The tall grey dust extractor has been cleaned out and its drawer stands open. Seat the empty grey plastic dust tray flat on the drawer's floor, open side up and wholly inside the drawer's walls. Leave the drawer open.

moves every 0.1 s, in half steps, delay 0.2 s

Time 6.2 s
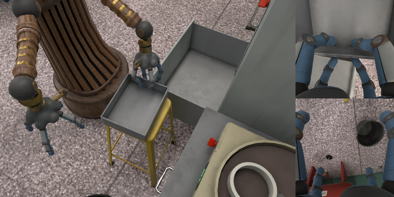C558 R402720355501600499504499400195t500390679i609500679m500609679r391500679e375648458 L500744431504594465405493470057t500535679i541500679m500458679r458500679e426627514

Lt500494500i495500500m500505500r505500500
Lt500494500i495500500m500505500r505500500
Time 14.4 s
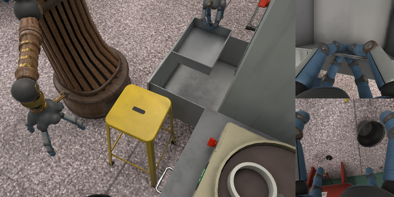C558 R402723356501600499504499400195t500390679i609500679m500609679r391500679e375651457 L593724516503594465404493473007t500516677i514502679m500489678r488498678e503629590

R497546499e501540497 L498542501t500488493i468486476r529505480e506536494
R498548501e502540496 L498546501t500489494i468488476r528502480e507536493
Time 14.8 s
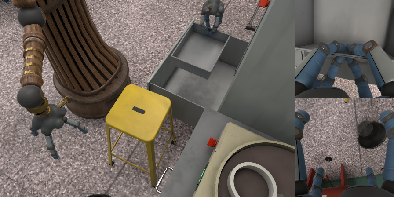C558 R402734356501600499504499400195t500390679i609500679m500609679r391500679e375659457 L593735516503594465404493473007t500516678i514502679m499489678r489498678e503638590

R498536501e501540497 L497532502t500488493i468486476r529505480e503538498
R498536501e501540497 L497534502e505536497
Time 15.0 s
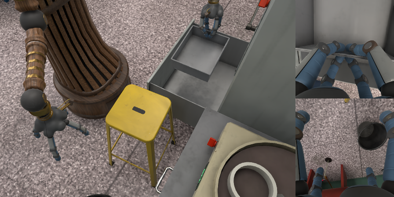C558 R402739355501600499504499400195t500390679i609500679m500609679r391500679e375664457 L593740516503594465404493473007t500516678i514502679m499489678r488498678e504642590

R498538501e501538497 L498536501e507536496
R498540501e502540496 L498536501r529505479e507536496
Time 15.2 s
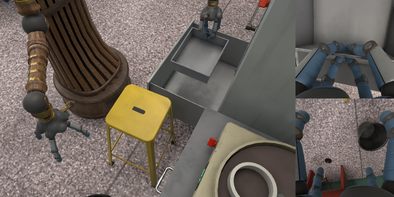C558 R402743356501600499504499400195t500390679i609500679m500609679r391500679e375669457 L593745516503594465404493473007t500516678i514502679m499489678r489498678e503647590

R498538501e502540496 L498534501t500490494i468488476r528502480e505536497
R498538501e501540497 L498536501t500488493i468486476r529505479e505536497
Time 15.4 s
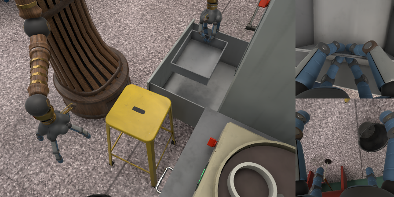C558 R402748356501600499504499400195t500390679i609500679m500609679r391500679e375673457 L593749516503594465404493473007t500516678i514502679m499489678r489498678e503651590

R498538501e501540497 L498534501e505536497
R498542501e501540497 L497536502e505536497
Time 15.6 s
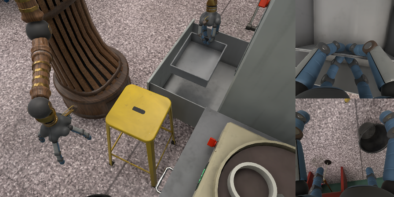C558 R402751356501600499504499400195t500390679i609500679m500609679r391500679e375678457 L593753516503594465404493473007t500516678i514502679m499489678r489498678e503656590

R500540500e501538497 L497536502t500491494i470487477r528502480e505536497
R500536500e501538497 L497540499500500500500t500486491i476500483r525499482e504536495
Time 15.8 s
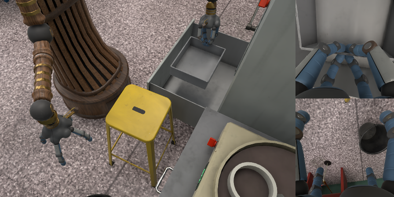C558 R402756356501600499504499400195t500390679i609500679m500609679r391500679e375682457 L593757516503594465404493473006t500515677i513503678m499489678r489498678e504660590

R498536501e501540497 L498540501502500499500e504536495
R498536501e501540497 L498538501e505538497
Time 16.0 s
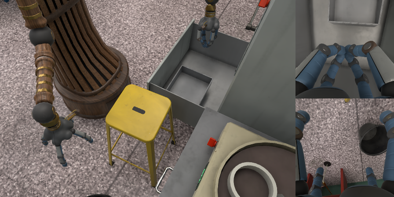C558 R402760356501600499504499400195t500390679i609500679m500609679r391500679e375687457 L593761516502593464404492473003t500513676i508500676m500490677r491501676e504664590

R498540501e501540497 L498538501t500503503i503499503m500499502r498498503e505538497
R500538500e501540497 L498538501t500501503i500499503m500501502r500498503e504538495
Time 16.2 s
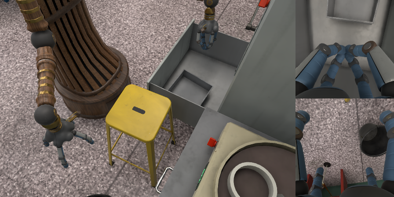C558 R402766356501600499504499400195t500390679i609500679m500609679r391500679e375691457 L593767516503593465404493473002t500513676i509501676m500491677r492502676e504669590

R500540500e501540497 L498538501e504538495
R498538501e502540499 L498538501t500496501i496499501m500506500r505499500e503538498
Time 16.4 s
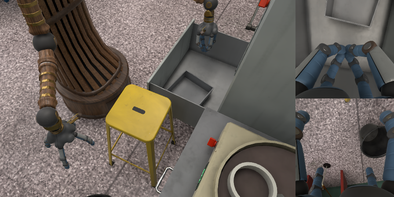C558 R402770356501600499504499400195t500390679i609500679m500609679r391500679e375696457 L593772516503593465404493473006t500515677i510501678m500489678r490501678e504673590

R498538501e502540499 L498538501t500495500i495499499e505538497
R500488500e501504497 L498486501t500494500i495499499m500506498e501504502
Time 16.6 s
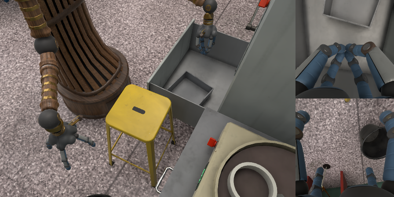C558 R402775356501600499504499400195t500390679i609500679m500609679r391500679e375700457 L593776516503593465404493473008t500515679i511501680m500488681r489501680e504678590

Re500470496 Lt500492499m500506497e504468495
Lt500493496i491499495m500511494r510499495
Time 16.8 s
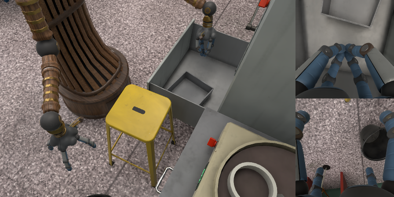C558 R402778356501600499504499400195t500390679i609500679m500609679r391500679e375705457 L593780516503593465404493473006t500514680i511501681m500488682r490501681e504683590

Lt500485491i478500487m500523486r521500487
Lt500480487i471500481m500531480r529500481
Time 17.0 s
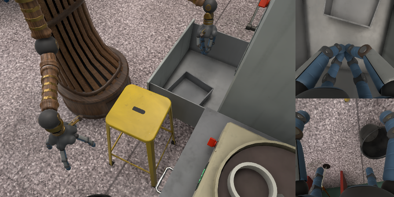C558 R402774355501600499504499400195t500390679i609500679m500609679r391500679e375702457 L593775516503593464404493473005t500512681i511500681m500488682r489500681e503680590

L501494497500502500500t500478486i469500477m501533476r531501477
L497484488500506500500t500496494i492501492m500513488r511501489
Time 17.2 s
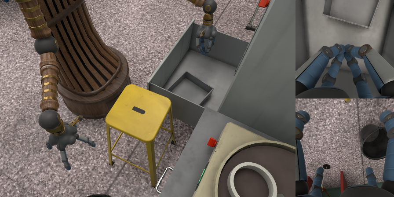C558 R402775355501600499504499400195t500390679i609500679m500609679r391500679e375701457 L593776516503593465404492473003t500511680i509500680m500489681r491500681e504679590

R498500501 L496472474500510500500t500522500i521501499m500479500r477501501
L495462463500514500500t500537501i541501502m499463499r462501499
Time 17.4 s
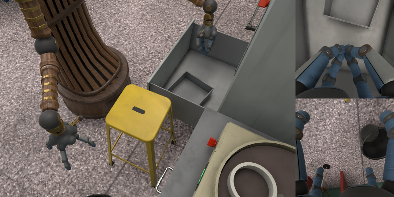C558 R402775355501600499504499400195t500390679i609500679m500609679r391500679e375701457 L593776516502593465404492474002t500511680i509500680m500489681r491500680e504679590

R498500501 L495452454501516502500t500533501i538501501m499468501r466501502
L494444445501520502500t500520499i526500500m500474500r474500500
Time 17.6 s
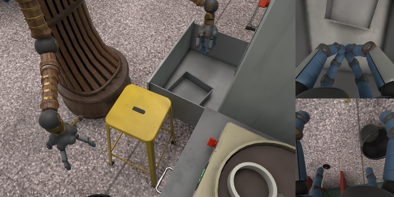C558 R402775355501600499504499400195t500390679i609500679m500609679r391500679e375701457 L592772512501593464403493479017t500520678i515501677m500484678r485501678e505678589

L495442444501520502500
L495450451501518502500m500494500
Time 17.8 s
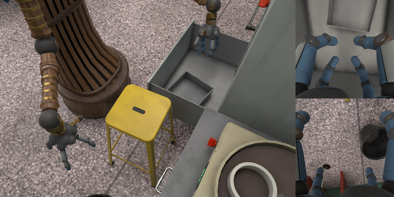C558 R402775355501600499504499400195t500390679i609500679m500609679r391500679e375701457 L592766506498594465401492485065t500545680i543501680m499460679r460501679e507676587

L495460463500516500500i501499500m500498500
L496470474500510500500
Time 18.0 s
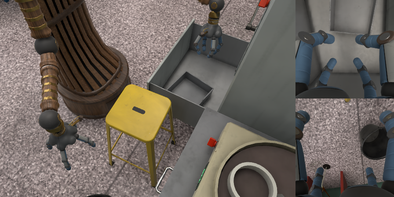C558 R402775355501600499504499400195t500390679i609500679m500609679r391500679e375701457 L591761501495594466401492491074t500548679i547501679m500454679r454501679e511673584

L497480483500506500500t500499501m500501500r500499500
L497490492r501499500
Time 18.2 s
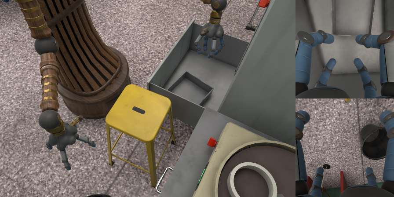C558 R402775355501600499504499400195t500390679i609500679m500609679r391500679e375701457 L591756496493594467400492498077t500548678i548501679m500452679r452501679e513671582

L499496498
hold
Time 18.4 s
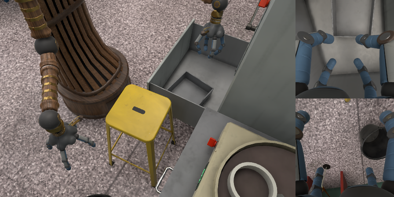C558 R402775355501600499504499400195t500390679i609500679m500609679r391500679e375701457 L591755494492594467400492500076t500548679i548501679m500452679r452501679e514670581

hold
L498500501
R498506501e502506496 L498506501e510498496
R498516501e502518496 L498516501e510508496
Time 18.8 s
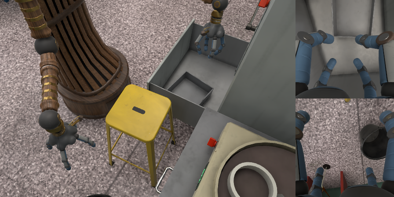C558 R402775355501600499504499400195t500390679i609500679m500609679r391500679e375701457 L591755494492594467400492500075t500547679i548500679m500453679r452500679e514670580

R501528502e501530497 L499526503e507524496
R500536500e501538497 L498536501e503534493
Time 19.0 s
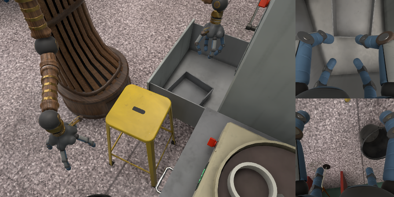C558 R402775355501600499504499400195t500390679i609500679m500609679r391500679e375701457 L591755494492594467400492500075t500547679i548500679m500453679r452500679e515670581

R498544501e501540497 L498544501e502538492
R498548501e501540497 L498548501e503538489
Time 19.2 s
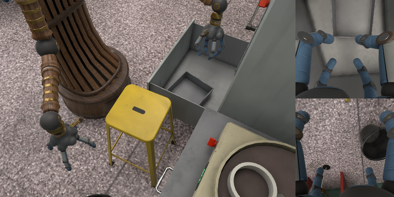C558 R402779356501600499504499400195t500390679i609500679m500609679r391500679e375705457 L591759494492594467400492500075t500547679i548500679m500453679r452500679e515673581

R498544501e501540497 L498542501e504536491
R500538500e501538497 L498536501e503536493
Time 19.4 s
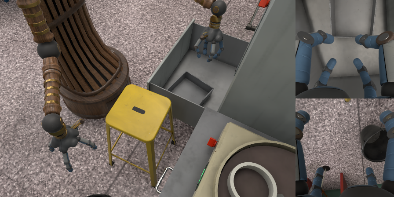C558 R402782355501600499504499400195t500390679i609500679m500609679r391500679e375709457 L591762494492594467400492500075t500547679i548500679m500453679r452500679e515677581

R500536500e501538497 L498536501500500500500e503536493
R498536501e501540497 L498536501e504536495
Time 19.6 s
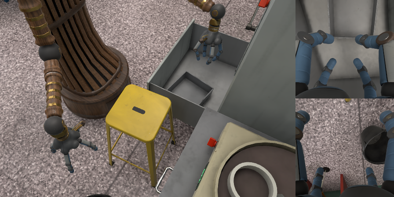C558 R402789356501600499504499400195t500390679i609500679m500609679r391500679e375714457 L591769494492594467400492500075t500547679i548500679m500453679r452500679e515682580

R498538501e501540497 L498536501e504536495
R500540500e501538497 L499538503e504536495
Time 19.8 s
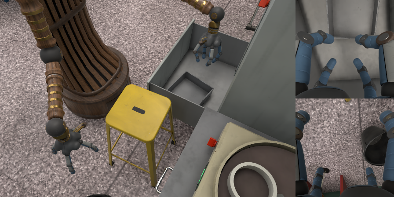C558 R402792355501600499504499400195t500390679i609500679m500609679r391500679e375718457 L591772494492594467400492500075t500547679i548500679m500453679r452500679e515686580

R500538500e501538497 L498538501e502536496
R498536501e501540497 L498538501e501538494
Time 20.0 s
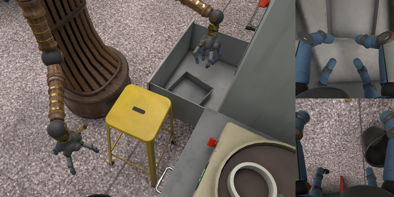C558 R402798356501600499504499400195t500390679i609500679m500609679r391500679e375722457 L591778494492594467400491500075t500547679i548500679m500453679r452500679e515691580

R498538501e502540499 L498538501e501538494
R500536500e501540497 L498536501e502536496
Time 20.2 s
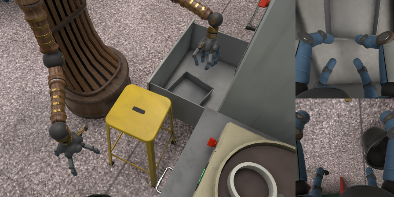C558 R402803355501600499504499400195t500390679i609500679m500609679r391500679e375727457 L591782494492594467400491500075t500547679i548500679m500453679r452500679e515695580

R501538502e501540497 L498538501e504536495
R498538501e501540497 L498538501e504536495
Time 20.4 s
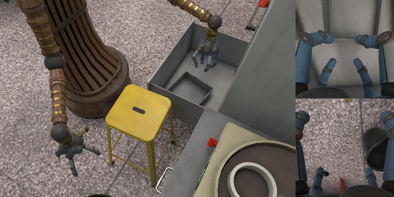C558 R402807355501600499504499400195t500390679i609500679m500609679r391500679e375731457 L591787494492594467400491500075t500547679i548500679m500453679r452500679e515700580

R498538501e501540497 L498536501e501538494
R500536500e501540497 L501534502e502538496
